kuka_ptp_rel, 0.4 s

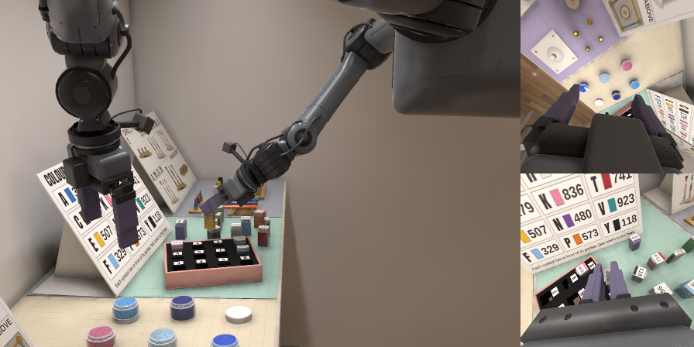R joints 69 62 -121 99 14 -37 -83, 561 -365 128, 80 -2 -60, -3 -100 0, 14. L joints 105 40 -118 107 -58 7 -141, 483 167 265, 5 -19 -98, 88 -46 14, 94. Torso joints 627. Base. Camera 18 846 533, 31 -92 -24, -95 -32 -1

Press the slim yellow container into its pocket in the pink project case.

R: PTP_REL {A1 1.12, A2 3.62, A3 -3.04, A4 -0.16, A5 2.53, A6 16.97, A7 -11.13}
R: GRIP(6.6)
